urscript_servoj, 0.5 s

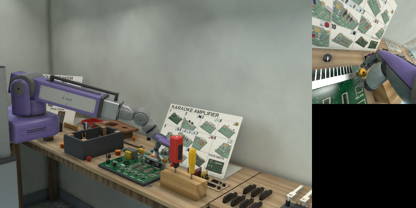R joints 54 78 53 10 -43 -17, 443 -486 73, -2 1 -100, 74 -68 -2, 30, tips 15 25 122, 24 70 123, 6 70 123, -9 32 78, -19 32 70. Torso joints 690. Base. Camera -685 -1486 646, 71 67 -21, 69 -72 3
servoj([0.9465, 1.3551, 0.053, 0.1669, -0.7418, -0.2939])
rq_move(172)
set_thumb([0.015, 0.025, 0.122])
set_index([0.024, 0.070, 0.123])
set_middle([0.006, 0.070, 0.123])
set_ring([-0.009, 0.032, 0.078])
set_little([-0.019, 0.032, 0.070])
set_torso([0.690])
set_base([0.000, 0.000, 0.0000])

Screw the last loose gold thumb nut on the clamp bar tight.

servoj([1.0714, 1.3821, 0.133, 0.6555, -1.2636, -1.4727])
set_little([-0.018, 0.032, 0.071])
set_base([0.000, 0.000, -0.0002])
